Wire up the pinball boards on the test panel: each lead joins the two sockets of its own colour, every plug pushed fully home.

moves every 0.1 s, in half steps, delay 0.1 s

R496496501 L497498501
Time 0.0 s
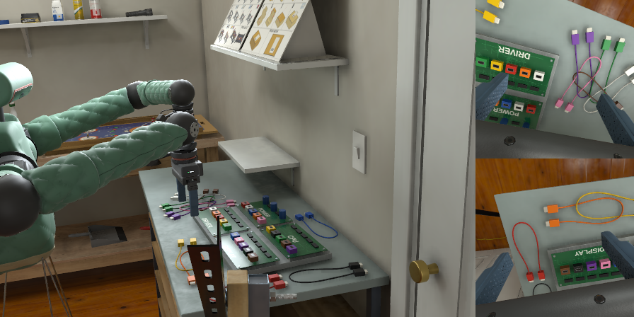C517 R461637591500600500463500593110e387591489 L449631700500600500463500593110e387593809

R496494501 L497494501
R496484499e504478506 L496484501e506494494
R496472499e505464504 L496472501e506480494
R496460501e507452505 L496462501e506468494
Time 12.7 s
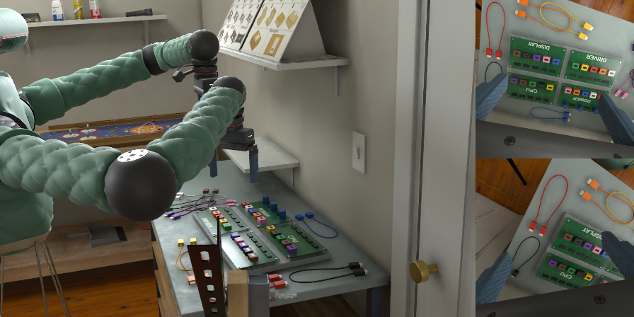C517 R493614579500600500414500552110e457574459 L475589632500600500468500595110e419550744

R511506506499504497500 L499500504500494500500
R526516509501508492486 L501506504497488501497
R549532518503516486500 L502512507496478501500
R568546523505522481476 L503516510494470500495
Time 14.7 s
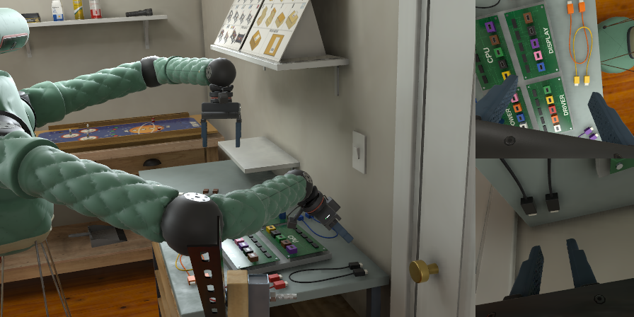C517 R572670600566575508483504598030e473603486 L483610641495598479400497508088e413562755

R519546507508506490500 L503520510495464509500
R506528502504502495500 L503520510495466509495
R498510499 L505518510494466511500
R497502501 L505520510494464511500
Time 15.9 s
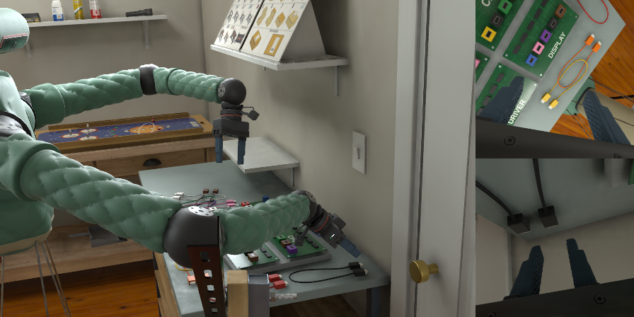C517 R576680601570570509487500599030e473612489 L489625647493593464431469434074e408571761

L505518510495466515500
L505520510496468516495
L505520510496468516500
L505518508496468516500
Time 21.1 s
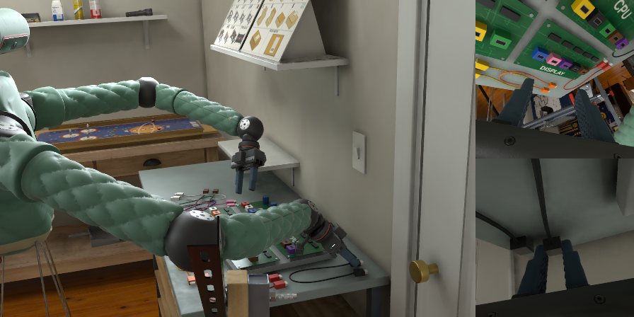C517 R576685600568572508491496600019e473614490 L499652658488579439571464439051e404583765

R498426487518516502500
R502420484520520503500
R502418484522520504500
R502416484522522504500
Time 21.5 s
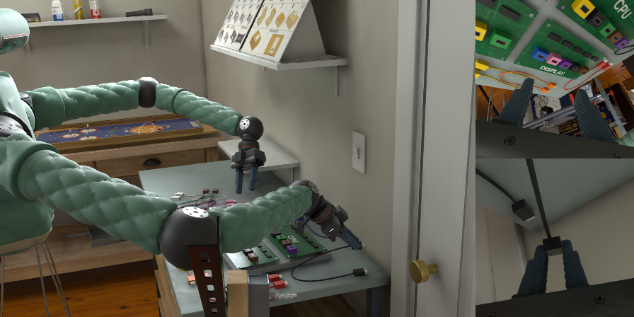C517 R576669596568572510506481598019e471610484 L498651658488579439571464439051e404583765

R500414481524524504500
R500416481526524505500
R502416477526526505500
R501418479526526505500
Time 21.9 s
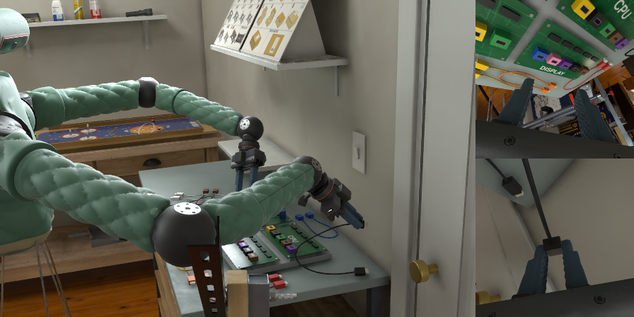C517 R577653592568573511522466591019e470606480 L499652658488579439571464439051e404583765

R501416479526526505500
R503414480526526505500e503480499
R501416479526526505500
R499414478525526507500
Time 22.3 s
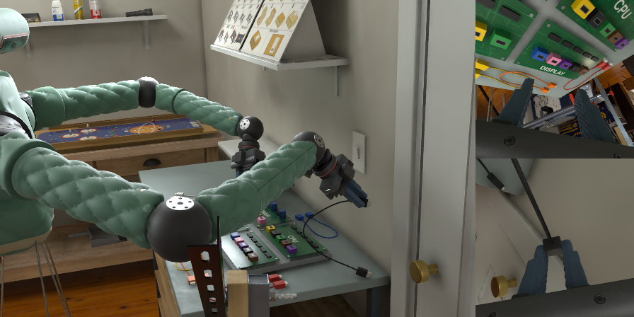C517 R578633587567573512543448574019e468601476 L499651658488579439571464439051e404583765

R495416479525526507500
R488416481526526505500
R481418481526526505500
R475422480526526505500
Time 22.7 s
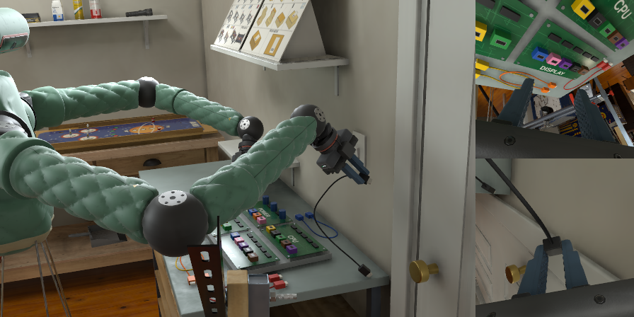C517 R576615582566574514559438552019e467597473 L499652658488579439571464439051e404583765

R468430482525526507500
R462438482525526507500
R456444482525526507500
R449452484525526507500
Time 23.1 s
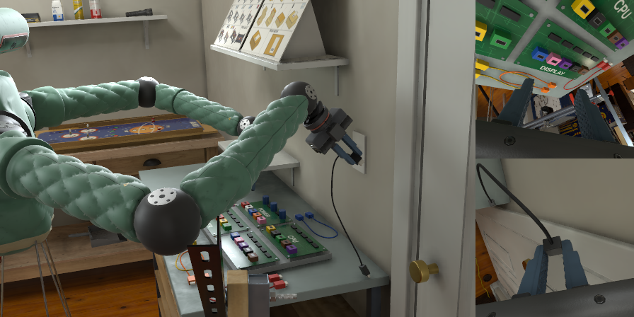C517 R570603578565574515569434530019e465595469 L499651658488579439571464439051e404583765

R440454483525526507500 L499496496499498502500
R435454481525526507500 L503496486499496504500
R431454484525526507500 L506498472500492506500
R430454483525526507500 L512498462499488508500
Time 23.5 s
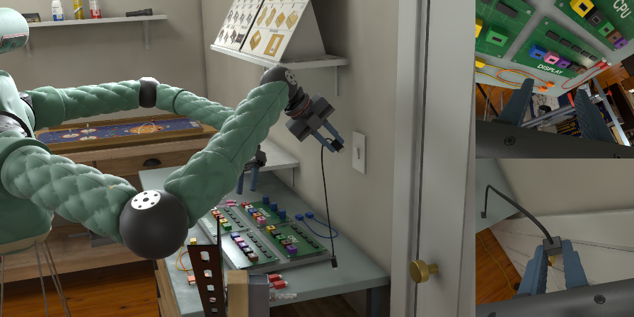C517 R557594574565574516575434502019e460593463 L499651656488578439573465441051e405583764

R429456485524526509500e487490483 L515496452498486512500
R427454484526526509500 L518496443499484515500
R427454484525526507500 L520496439499482515500
R430454483523526506500 L520496439499482515500
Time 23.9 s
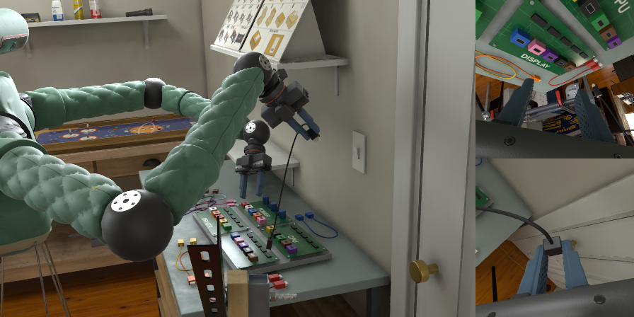C517 R540583569564575518576442471019e453590455 L504651643487576436583473452051e413583756

R433452486523524508500 L520498439498482516500
R436452488521522507500 L520496439498482516500
R444454490519520507500 L518496438498482516500
R450458491517518506500 L518496438498480516500
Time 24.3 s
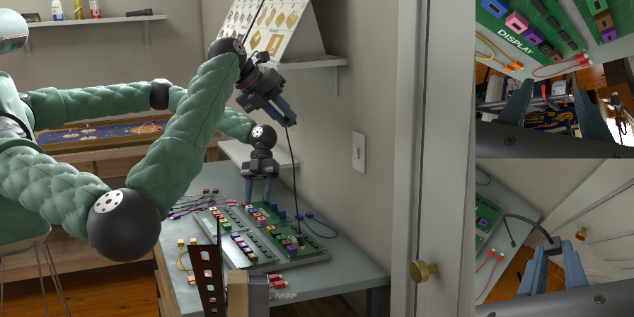C517 R527574566564575519572452450019e450587451 L509651629486574434592485464051e422583746

R458468491513514505500 L520496439498482516500
R464476493511512504500 L519496441499484515500
R470488495509510503500 L515496446497486514500
R475494498508508503500 L512496460498488510500
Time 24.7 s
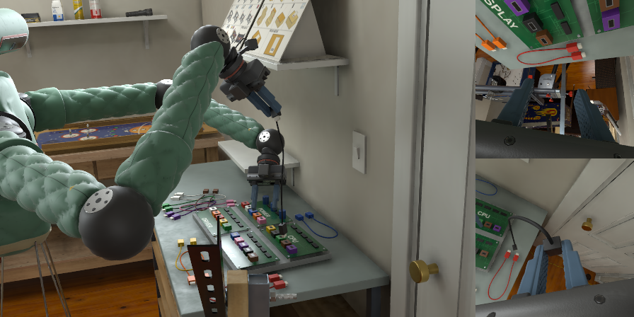C517 R520569564563575520568459439019e448586449 L513651617486572432596495474051e427583739

R481496500506506502500 L508496471499490508500
R487496502 L504494482
R493496502 L500496494499496502500
R495496502500500500500
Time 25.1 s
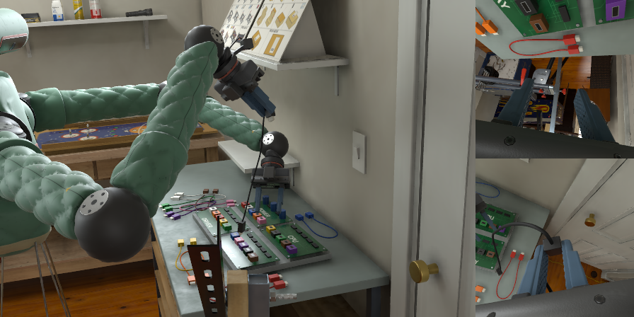C517 R517569564563575520566462436019e447586448 L515651611486571431598500480051e431584733

L497498501500500500500
R497496501
hold
L496496501
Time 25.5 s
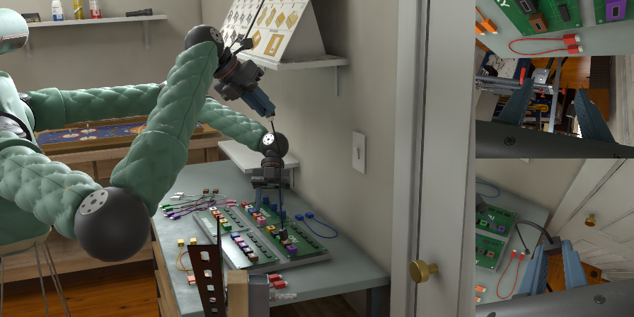C517 R517569564563575520566462436019e447586448 L515651611486571431598500481051e431584733

hold
L495494502
hold
hold
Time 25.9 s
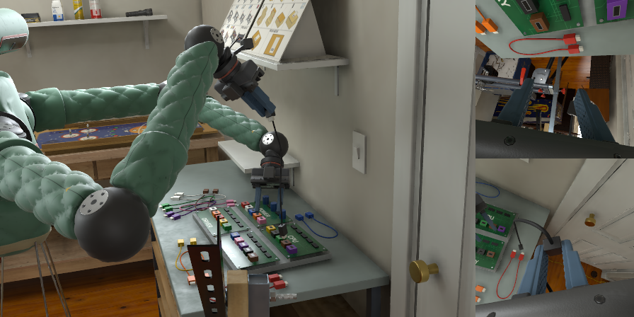C517 R517569564563575520566462436019e447586448 L515651611486571431598500481051e431583733

L497498501
hold
hold
hold
